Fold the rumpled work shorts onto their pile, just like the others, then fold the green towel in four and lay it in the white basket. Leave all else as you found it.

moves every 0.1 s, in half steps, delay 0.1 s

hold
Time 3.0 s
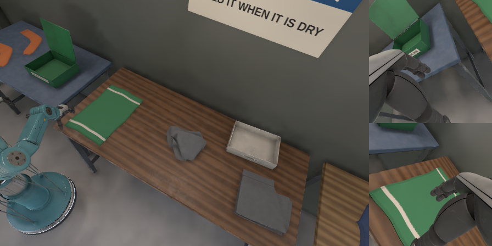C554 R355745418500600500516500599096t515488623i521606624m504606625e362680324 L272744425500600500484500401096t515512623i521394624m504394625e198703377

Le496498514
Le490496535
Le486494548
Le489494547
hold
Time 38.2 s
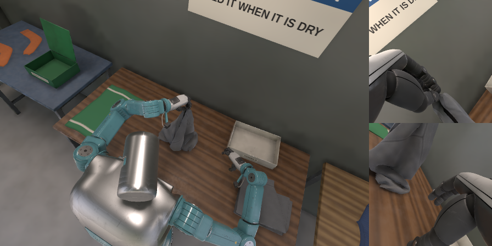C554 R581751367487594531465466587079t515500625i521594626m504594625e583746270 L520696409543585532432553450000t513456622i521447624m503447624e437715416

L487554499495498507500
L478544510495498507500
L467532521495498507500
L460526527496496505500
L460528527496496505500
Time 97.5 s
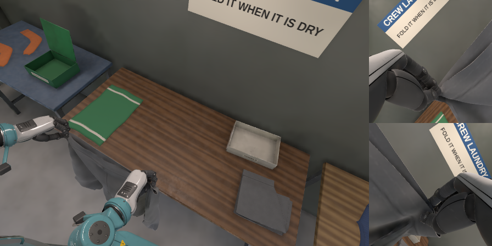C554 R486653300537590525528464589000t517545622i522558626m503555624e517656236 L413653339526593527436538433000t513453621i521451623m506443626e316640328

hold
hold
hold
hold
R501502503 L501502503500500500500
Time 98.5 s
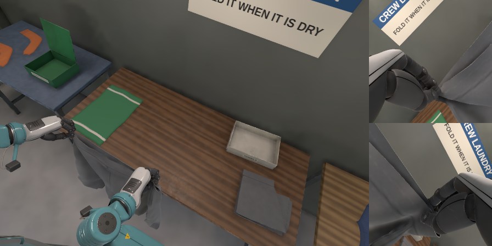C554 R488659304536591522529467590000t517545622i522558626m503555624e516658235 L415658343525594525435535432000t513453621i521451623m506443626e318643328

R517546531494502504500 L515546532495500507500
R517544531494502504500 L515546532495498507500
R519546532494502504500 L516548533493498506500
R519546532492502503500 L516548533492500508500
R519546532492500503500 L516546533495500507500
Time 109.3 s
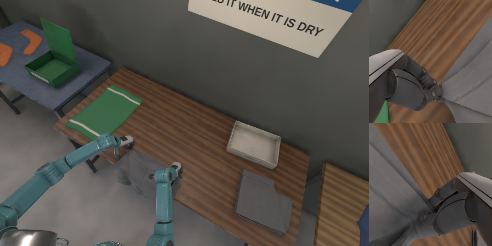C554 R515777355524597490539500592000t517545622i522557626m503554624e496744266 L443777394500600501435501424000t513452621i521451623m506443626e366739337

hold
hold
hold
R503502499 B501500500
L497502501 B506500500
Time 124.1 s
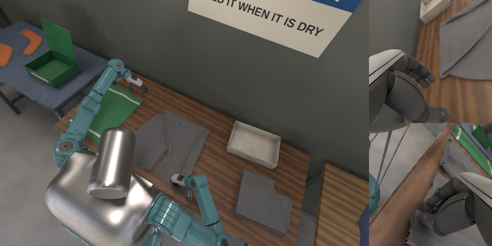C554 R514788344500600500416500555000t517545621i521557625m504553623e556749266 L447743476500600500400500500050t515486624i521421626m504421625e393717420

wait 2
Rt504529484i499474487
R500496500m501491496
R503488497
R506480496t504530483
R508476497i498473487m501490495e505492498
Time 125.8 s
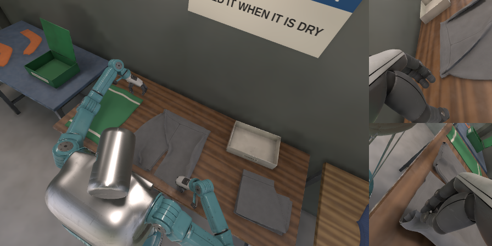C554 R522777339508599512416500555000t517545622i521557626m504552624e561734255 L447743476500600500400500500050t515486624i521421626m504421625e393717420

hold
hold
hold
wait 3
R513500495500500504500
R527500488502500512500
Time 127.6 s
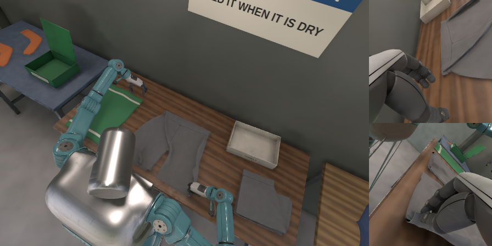C554 R536780332483597514418478553000t517545622i521557626m504552624e556734246 L447743476500600500400500500050t515486624i521421626m504421625e393717420

R521520492502498512500
R518524494504500510500
R518526494507500509500
R517522496507500509500
R510514496
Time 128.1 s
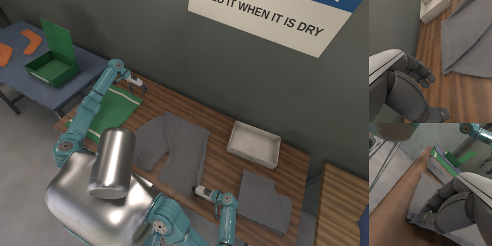C554 R541786331473595518421468552000t517546622i521557626m504552624e554738247 L447743476500600500400500500050t515486624i521421626m504421625e393717420

hold
hold
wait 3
R500502500
Rt502522489i498479490m501493496
Rt500504498i499491496m501501499
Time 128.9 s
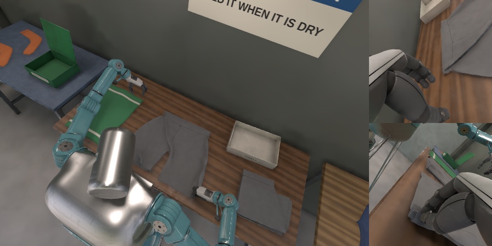C554 R542787331472594518421466551000t517546622i521557626m504552624e553739247 L447743476500600500400500500050t515486624i521421626m504421625e393717420

Rt498491502i499501499m500505501
Rt498489502i498502499m500506501
Rt499488503i498502500m500505502
Ri499503501m500504501
R500498500t500495500i500505500m500504500
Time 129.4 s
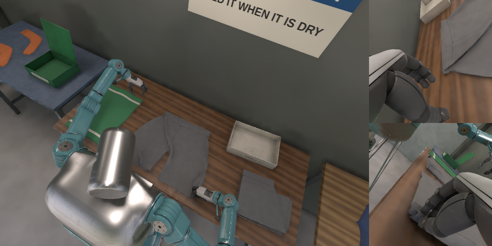C554 R542787331472594518421466551008t515535624i521558625m504558625e553739247 L447743476500600500400500500050t515486624i521421626m504421625e393717420

Rt500499500i500502500m500502500
R500496500t500495500i500506500m500505500
R500496500t500498500i500502500m500502500
R500494500t500495500i500505500m500506500
R500492500
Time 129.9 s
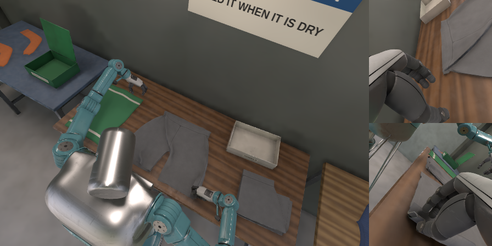C554 R542787331472594518421466551019t515530625i521564625m504563625e553739247 L447743476500600500400500500050t515486624i521421626m504421625e393717420

R500490500t500497500
R500488500m500501500
R504476500497500497500t500494500i500505500m500505500
R509466499494500493500t500495500
R512460498493500491500
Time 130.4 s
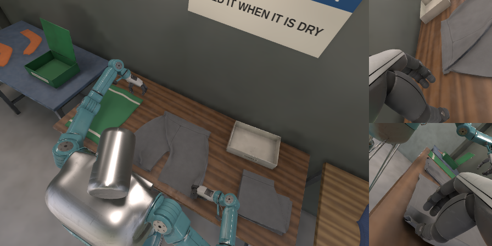C554 R542783331473595518421467552026t515526624i521568625m504568625e554738247 L447743476500600500400500500050t515486624i521421626m504421625e393717420

R513458501493502491500m500501500
R516452513492506488500t500494500i500506500m500505500
R517448527490508487500
R517444536489510485500e541446526
R517444538489512485500e543434531
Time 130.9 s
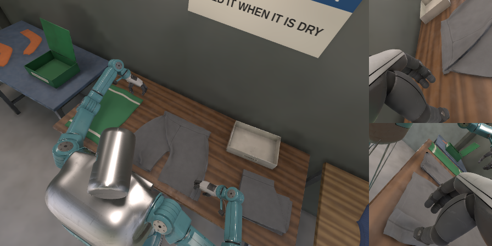C554 R546771333483598512420479556041t515519625i521575626m504575625e559729248 L447743476500600500400500500050t515486624i521421626m504421625e393717420

R517444538489512485500e542420533
R514448534490510487500
R508466521493506491500
hold
R502500501
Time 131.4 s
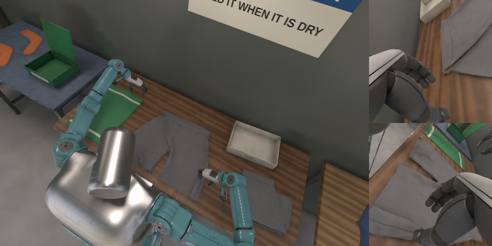C554 R550759341496600503424495564045t515517624i521577626m504577625e569710256 L447743476500600500400500500050t515486624i521421626m504421625e393717420

hold
hold
B499503496
B496512485
B492524470
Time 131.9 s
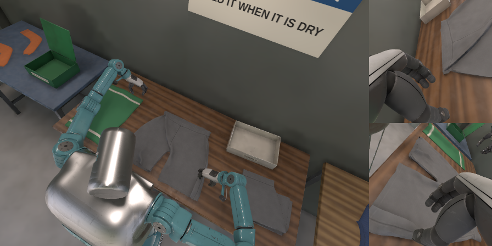C554 R550759341496600503424495565045t515517624i521577626m504577625e568710256 L447743476500600500400500501050t515486624i521421626m504421625e393717420

B490535455
B488545443
B487551435
B486554431
B486553432
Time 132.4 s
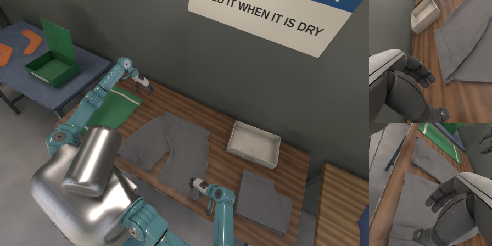C554 R533759324497600504439495579045t515517624i521577626m504577625e528710235 L460743478500600500402500521050t515486624i521421626m504421625e396717435

B487549437
B489542445
B492533457
B494521472
B497509488
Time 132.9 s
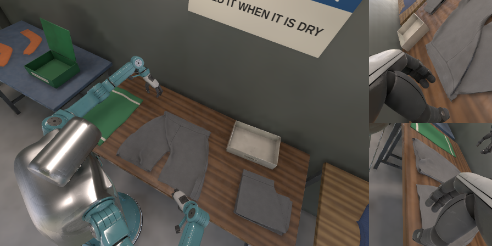C554 R514758312498600504455495589045t515517624i521577626m504577625e497710226 L472743477500600500408500540050t515486624i521421626m504421625e401717446

L503500497
hold
hold
hold
hold
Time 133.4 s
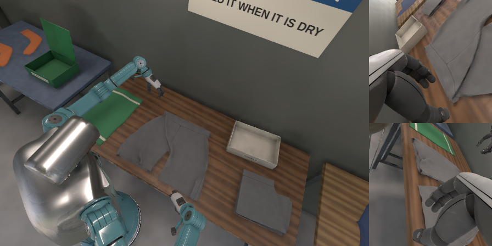C554 R512759310498600504457495590045t515517624i521577626m504577625e493710225 L474743476500600500409500542050t515486624i521421626m504421625e402717447

hold
hold
Re498510499
Re498526504
Re495540502
Re494544504
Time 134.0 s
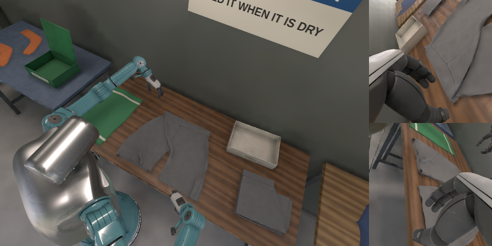C554 R512759310498600504457495590045t515517624i521577626m504577625e493712225 L474743476500600500409500542050t515486624i521421626m504421625e401717447

R498500504t501499500i500501500m500501500e498546510
R489500526500498500500t501497500i500502500m500503500e512536523 L504504500500498500500
R477500553498494499500e530528537 L509510499500494500500
R469500572498492499500t500498500e539542556 L513514501501492498500
R465500583498492499500i500501500 L513516501503492499500
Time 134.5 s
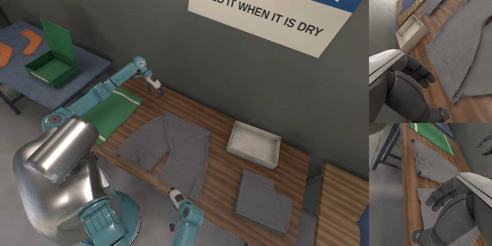C554 R509759315498600504456496590049t515515624i521578626m504579626e495722230 L475744476500600500408500540050t515486624i521421626m504421625e402717447

R462498590499492497500 L513516501503492499500
R461498592499490497500 L513516501502492501500
R462498590500490500500 L514516502500490500500
R462498590500492500500 L515516500501490498500
R462500590499492497500 L515516500503490499500
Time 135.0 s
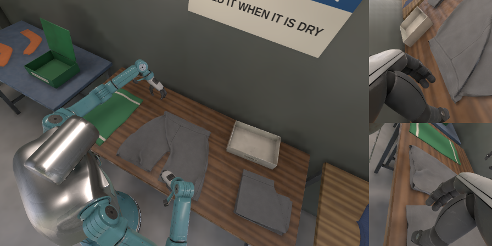C554 R500759338499600502448498586050t515514624i521579625m504580626e505738253 L478748476500600502405500533050t515486624i521421626m504421625e402720446

R462500590499490497500 L513516501503492499500
R462498590500490500500 L513516501501492498500
R462498590500492500500 L513516499501492498500
R452502582500492500500 L513516499502490501500
R431508564501490498500 L509520499502490501500
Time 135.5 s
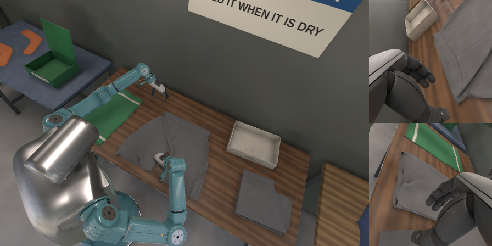C554 R488758364500600500441500581050t515514624i521579625m504580626e508743286 L482753477501600503403500524050t515486624i521421626m504421625e403723445

R413512552501490498500 L506522501503490499500
R404514546502490501500 L504524500503490499500
R406514547502492501500 L504524500503488499500
R407514545500492500500 L504524500502488501500
R406514547500490500500 L504524500501490498500
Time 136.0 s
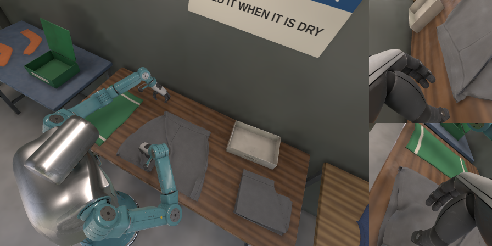C554 R468761376500600500435500576050t515514624i521579625m504580626e503747300 L484758477501600505401500515050t515486624i521421626m504421625e402726444

R406514547502490501500 L505524498501490498500
R406514547502490501500 L506524501503490499500
R406514547502490501500 L507524499502490501500
R423510537502492501500 L504518500502492501500
R459506520 L502510501
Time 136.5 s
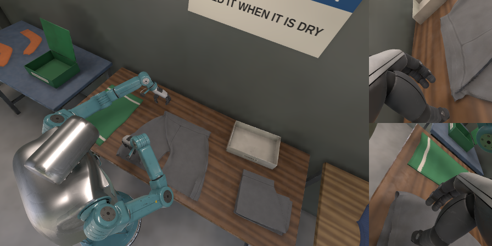C554 R443765388500600500428500570050t515514624i521579625m504580626e493749318 L485765477500600506400500506050t515486624i521421626m504421625e401730443

hold
R501500498500500500500
hold
R497502501 L501502498
R486520507500496500500 L506520496500506500500
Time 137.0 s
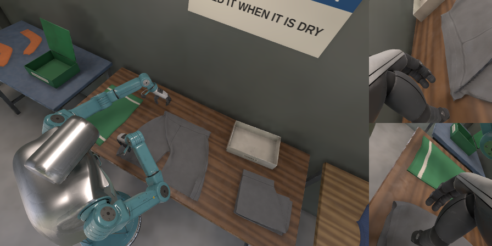C554 R438766391500600500427500569050t515514624i521579625m504580626e490749321 L486766477500600507400500504050t515486624i521421626m504421625e401731443

R475540513500492500500 L515540491498512499500
R467550516500490500500 L517552490498516499500
R465552516500488500500 L520552489498518499500
R463552515502488501500e483506510 L520552489500518500500
R466552514502490501500e496492514 L520550489500518500500
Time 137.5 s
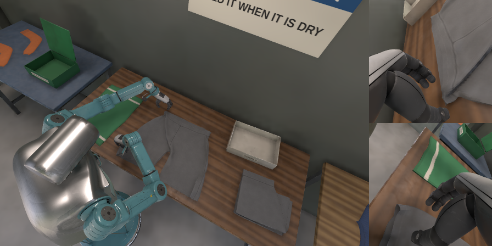C554 R431775394500600500423500563050t515514624i521579625m504580626e485752323 L489776475501600505401500515050t515486624i521421626m504421625e406732440

R478542510500494500500e507486509 L512542492
R492532503e507492503 L503530497500504500500
R498524499e504500495 L498524499
R500524500 L500524500
R500524500 L502524501
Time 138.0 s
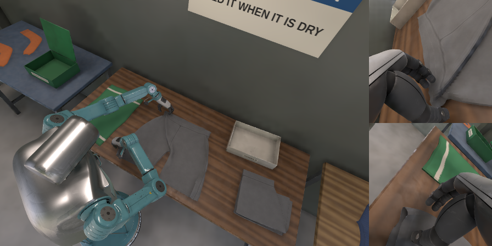C554 R427786396500600500420500559050t515514624i521579625m504580626e485750325 L491786473501600505403500523050t515486624i521421626m504421625e412731436

R500522500 L500522500
R502514501 L500514500
hold
hold
hold
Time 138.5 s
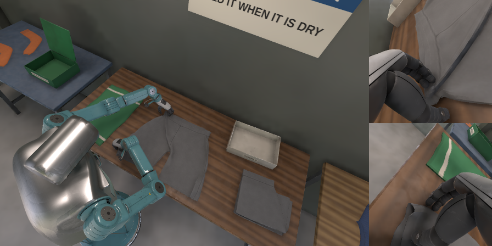C554 R427790396500600500420500559050t515514624i521579625m504580626e485752324 L492790473502600505403500523050t515486624i521421625m504421625e414731435

Rt500504500i500497500m500498500 Lt500497500i500501500m500501500
Rt501516498i500490499m500494499 Lt501489499i500506499m500503499
Rt502527494i500483497m500490498 Lt500497500i500502500m500501500
Rt502527493i500483496m500490497 Lt501489498i500508499m500504499
Rt501516496i500489498m500491499 Lt500502500i500502500m500503500
Rt499501501i500497500m500495500 Lt500493499i500505499m500502500
Rt499495503i500501502m500498501 Lt499503501i500500501m500500501
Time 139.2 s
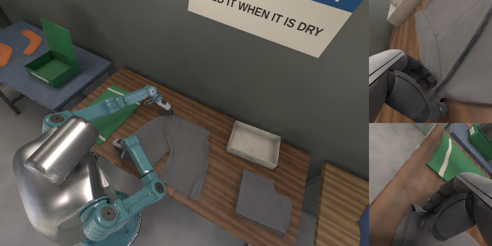C554 R427790396500600500420500559008t517542619i521561622m504568623e485752323 L492790473502600505403500523036t516476623i521426625m504424624e414731435

Rt499489504i500506502m500502501 Lt500499500i500501500
Rt499485503i500509502m500505501 Lt501486497i500511498m500506499
Rt499485502i500510501m500505501 Lt500501501i500502500m500503500
Rt499489502 Lt501491498i500507499m500504499
Lt499509502i500496501m500500501
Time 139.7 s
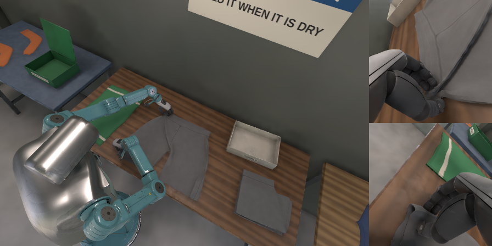C554 R427790396500600500420500559027t516527623i521569625m504570625e485752323 L492790473501600505403500523025t516470623i521432624m504428625e414732435

Li500496501
Rt500499500 Li500495502
Rt500502499 Lt500501500i500498501
Rt501511498i500496499m500498499 Lt501491498i500504499m500503499
Rt502521495i500489498m500494499 Lt500498500i500501500m500502500
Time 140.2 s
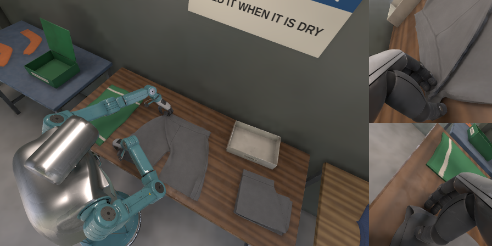C554 R427790396500600500420500559034t515522624i521572625m504572625e485752324 L491790473501600505403500523034t515478624i521429626m504428626e414731435

Rt503530490i499482495m500491497 Lt500495499i500504499m500502499
Rt504532486i499479493m500488496 Lt500502501i500500501m500501500
Rt502521491i499485495m500490497 Lt500495499i500504499m500502499
Rt501510497i500491498m500495500 Lt502481494i499513496m500507498
Rt500504499i500494499m500498501 Lt504467487i499522492m501512496
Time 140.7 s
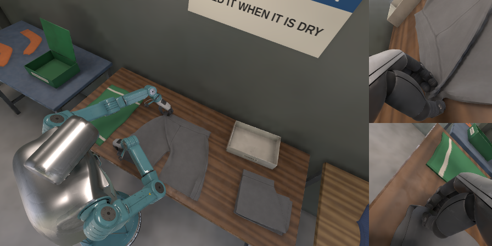C554 R427790396500600500420500559000t517546618i520560622m504561622e485752323 L492790473502600505403500523027t515473624i521432625m504430625e414731435

Rt500501501i500495500 Lt504469486i499522492m501512496
Rt500498502i500497500m501499501 Lt502479490m500509497
Rt500499501m501498500 Lt502480490i500517493m500507498
Rt500499501 Lt502479490i500518493m500506499
Rt500506498i500494498m500496499 Lt503478488i499519492m500507498
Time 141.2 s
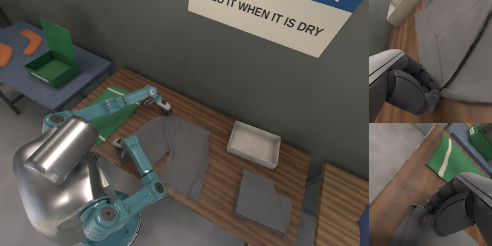C554 R427790396500600500420500559001t516544621i521559624m505560624e485752323 L492790473501600505403500523000t517455619i521442623m504442622e414731435

Rt501514494i500489496m500494498 Lt502478488i498520492m500508498
Rt503523488i499483493m500491497 Lt503477487i498521491m500508498
Rt504526485i499480491m500490496 L499502502t504476487i502522491
Rt504527485 Li502522490m501509497
Ri501479490m501490495 Lt502474486i497522490
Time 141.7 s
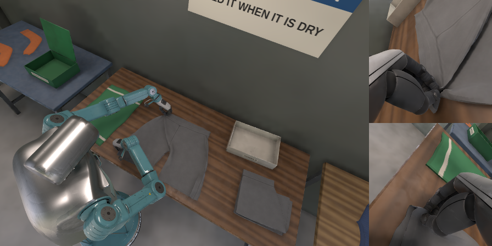C554 R427790396500600500420500559000t515545621i519558624m504558624e485752323 L492790473501600505403500523000t518455620i523444624m504445623e414731435

Rt505528484m501489495 Lt502473485m501508496
R500502500 Li499523489
Lt503472485i499524489m500509496
hold
Lt503472484
Li499525488m501510496
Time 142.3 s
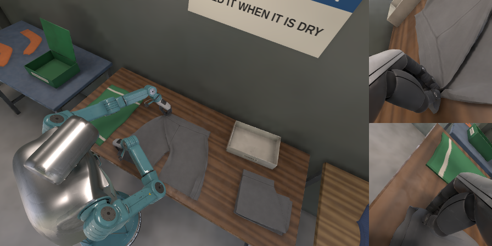C554 R427790396500600500420500559000t513545621i516558624m504558624e485752323 L492790473501600505403500523000t517455621i520443625m504446623e414731435

Lt504471483
R500502500
Lt503470483i499525487m501510495
R500500500
R503492499 L500496500
R503480499 L500490500i499526487
R503474499 L502484501
R503472499 L503480499
